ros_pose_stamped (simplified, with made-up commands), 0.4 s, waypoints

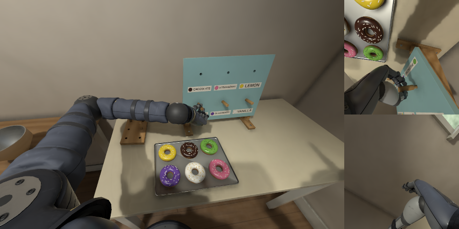R 473 -429 471, 100 2 -1, 2 -100 -3, 96, tips 15 -12 123, 21 106 124, 4 106 125, -13 107 122, -28 104 102. L 596 93 162, 99 -15 0, 5 31 95, 8, tips 15 -33 124, 24 -57 125, 6 -56 125, -10 -43 56, -22 -42 51. Head 24 42. Camera 127 34 533, 68 30 -67, 41 -91 0
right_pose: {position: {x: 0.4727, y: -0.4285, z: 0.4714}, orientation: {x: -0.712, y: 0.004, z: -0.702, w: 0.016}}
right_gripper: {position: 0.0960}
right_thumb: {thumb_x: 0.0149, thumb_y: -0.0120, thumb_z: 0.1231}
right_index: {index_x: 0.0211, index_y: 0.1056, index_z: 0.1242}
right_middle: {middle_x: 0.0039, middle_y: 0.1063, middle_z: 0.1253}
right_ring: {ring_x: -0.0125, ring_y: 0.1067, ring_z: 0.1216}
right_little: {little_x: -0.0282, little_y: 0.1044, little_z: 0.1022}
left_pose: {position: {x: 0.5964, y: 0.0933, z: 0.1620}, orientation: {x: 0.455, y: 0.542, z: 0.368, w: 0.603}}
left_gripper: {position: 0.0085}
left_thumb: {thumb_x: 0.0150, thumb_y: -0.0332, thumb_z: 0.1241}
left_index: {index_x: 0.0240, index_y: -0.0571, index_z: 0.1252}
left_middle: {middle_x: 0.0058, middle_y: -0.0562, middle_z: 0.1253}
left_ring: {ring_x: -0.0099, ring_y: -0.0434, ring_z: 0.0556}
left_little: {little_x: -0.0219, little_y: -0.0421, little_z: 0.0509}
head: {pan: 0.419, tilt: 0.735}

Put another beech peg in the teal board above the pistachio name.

right_pose: {position: {x: 0.4726, y: -0.4286, z: 0.4715}, orientation: {x: -0.712, y: 0.004, z: -0.702, w: 0.016}}
left_pose: {position: {x: 0.5989, y: 0.0942, z: 0.1617}, orientation: {x: 0.455, y: 0.542, z: 0.368, w: 0.603}}
left_gripper: {position: 0.0000}
left_thumb: {thumb_x: 0.0161, thumb_y: -0.0421, thumb_z: 0.1214}
left_index: {index_x: 0.0229, index_y: -0.0520, index_z: 0.1235}
left_middle: {middle_x: 0.0061, middle_y: -0.0521, middle_z: 0.1233}
left_ring: {ring_x: -0.0100, ring_y: -0.0429, ring_z: 0.0558}
left_little: {little_x: -0.0216, little_y: -0.0421, little_z: 0.0509}
head: {pan: 0.416, tilt: 0.735}
